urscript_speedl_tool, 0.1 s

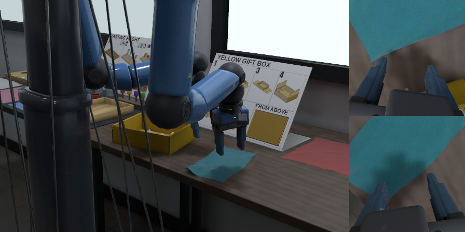R 167 478 1271, 5 99 15, 91 -11 40, 60. L 105 477 1415, 16 99 -6, -91 12 -39, 59. Base. Camera 553, 0 29 96, 100 -1 0

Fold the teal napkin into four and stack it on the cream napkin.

speedl(in_tool([0.010, 0.057, 0.011, 0.19, 0.10, -0.58]), a=5) # right
rq_move(85) # right
speedl(in_tool([0.047, 0.026, 0.012, -0.03, -0.04, -0.58]), a=5) # left
rq_move(87) # left
set_base([0.000, 0.000, 0.00])
